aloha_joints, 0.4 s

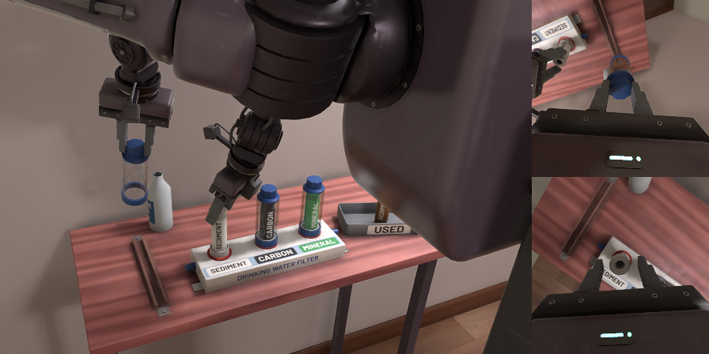R joints 71 1 -102 69 -49 -24 -68, 517 128 145, 31 25 -92, 63 -78 0, 53. L joints 113 56 -122 110 -64 -9 116, 526 281 311, 32 4 -95, 38 91 17, 32. Torso joints 915. Base. Camera -275 414 696, 78 -38 -49, -42 -91 4
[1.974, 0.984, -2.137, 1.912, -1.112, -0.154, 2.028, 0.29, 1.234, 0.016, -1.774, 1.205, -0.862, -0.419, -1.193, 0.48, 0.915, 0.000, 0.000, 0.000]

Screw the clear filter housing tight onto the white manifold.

[1.960, 0.921, -2.112, 1.888, -1.140, -0.106, 2.074, 0.00, 1.333, 0.208, -1.687, 1.558, -1.056, -0.479, -1.003, 0.51, 0.916, 0.000, 0.000, 0.000]
